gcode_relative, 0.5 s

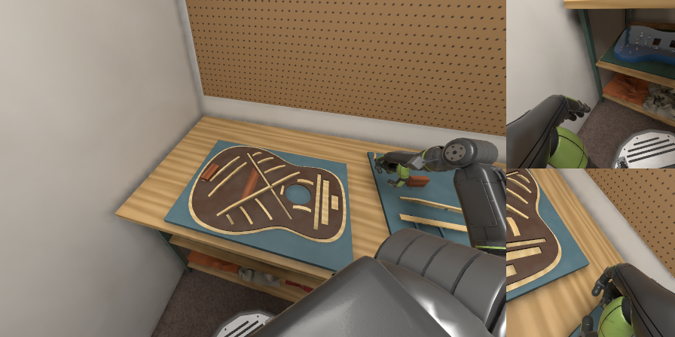R 245 -614 963, 1 2 -100, 96 -26 0, 18, tips 17 24 106, 17 70 108, 6 43 75, -10 40 66, -21 39 60. L 145 220 773, -8 -38 -92, -98 -13 14, 96, tips 15 12 123, 21 -106 124, 4 -106 125, -13 -107 122, -28 -104 102. Base. Head -29 46. Camera 90 -40 1433, 61 -33 -72, -48 -88 0

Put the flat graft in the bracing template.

T1 G91 G1 X-110.8 Y-40.6 Z-0.8 A-0.8 B0.0 C-14.7 S17.9
